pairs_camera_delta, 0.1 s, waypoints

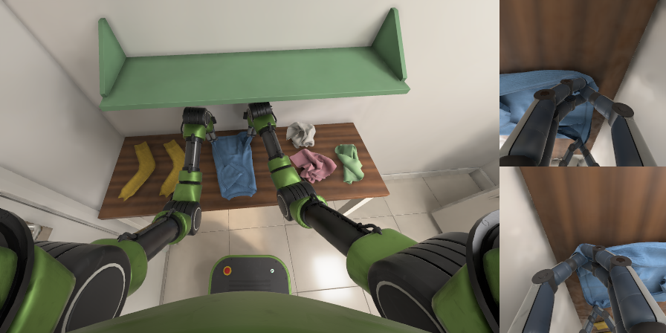R 2 -165 908, -14 45 88, 4 89 -45, 0, tips 0 -4 145, 12 6 148, -12 3 147. L -171 -139 893, 12 43 89, -12 -89 45, 0, tips 0 5 145, 12 -5 147, -12 1 145. Base. Camera 1531, 0 -52 -85

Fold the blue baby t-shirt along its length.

R: position x=+28 y=+5 z=+2 rotation rx=+0.4 ry=+2.2 rz=-1.3 grip=+1 thumb thumb_x=+0 thumb_y=+23 thumb_z=-14 index index_x=+0 index_y=-21 index_z=-12 middle middle_x=+0 middle_y=-19 middle_z=-10 | L: position x=-26 y=+9 z=-1 rotation rx=+0.0 ry=-2.2 rz=+1.4 grip=+1 thumb thumb_x=+0 thumb_y=-24 thumb_z=-15 index index_x=+0 index_y=+22 index_z=-12 middle middle_x=+0 middle_y=+15 middle_z=-9
